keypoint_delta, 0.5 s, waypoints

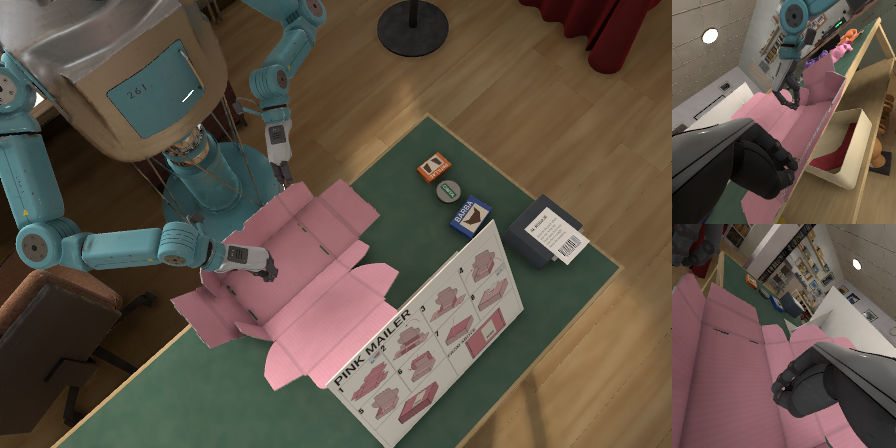R -253 1078 324, 14 98 -12, 99 -14 -1, 0, tips 14 45 122, 22 54 125, 4 50 125. L -217 1073 558, 2 95 -30, -20 30 94, 0, tips 12 -41 121, 23 -50 125, 3 -50 125. Base. Camera 1949, -8 92 37, 100 9 0

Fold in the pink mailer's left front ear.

R536554512482503529490504540t499500500i500498499m499500500 L487516524518493482524490485t499500500i500501500m500500500 B500500500
